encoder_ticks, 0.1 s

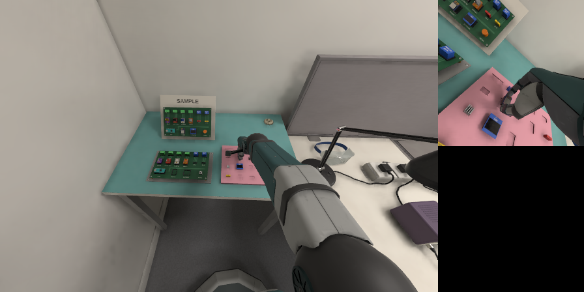R joints -86 35 86 21 5, 94 668 41, -5 2 -100, 15 99 2, 12, tips 15 28 125, 15 66 126, 7 44 69. Torso joints 477. Base. Head 83 49. Camera -51 250 605, 7 65 -76, 99 -11 0
1075,2449,3022,2288,2105,12,15,28,125,15,66,126,7,44,69,477,0,0,2048,2997,2609

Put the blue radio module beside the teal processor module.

1067,2407,3049,2297,2122,0,15,36,123,16,58,124,7,44,67,477,0,0,2048,2998,2610
